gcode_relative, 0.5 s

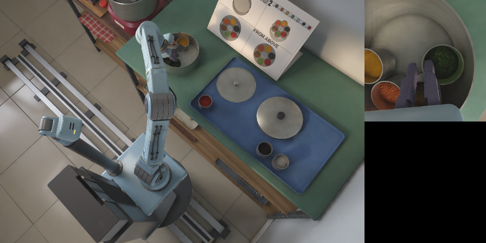R 489 232 49, 29 -42 -86, -82 -57 -1, 13. Base. Camera 54 -316 1166, 20 27 -94, 69 -73 -6

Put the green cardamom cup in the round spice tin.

G91 G1 X-1.2 Y-0.9 Z16.1 A0.0 B0.0 C0.0 S14.0
